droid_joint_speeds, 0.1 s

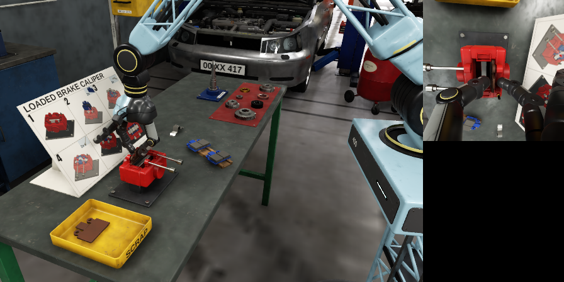R joints 3 40 -5 98 4 37 6, 774 -90 126, 8 -3 -100, 96 -27 9, 12, tips 0 -19 176, 30 118 162, 0 17 178, -30 122 159. Torso joints 572. Base. Camera 468 720 620, 9 -87 -48, -99 -11 2

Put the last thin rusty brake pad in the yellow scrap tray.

[0.00, 0.00, 0.00, 0.00, 0.00, 0.00, 0.00, 0.93, 0.000, 0.000, 0.000, 0.000, 0.000, 0.000, 0.000, -0.019, 0.000, 0.000, -0.009, 0.009, 0.000, 0.000, 0.000, 0.00]
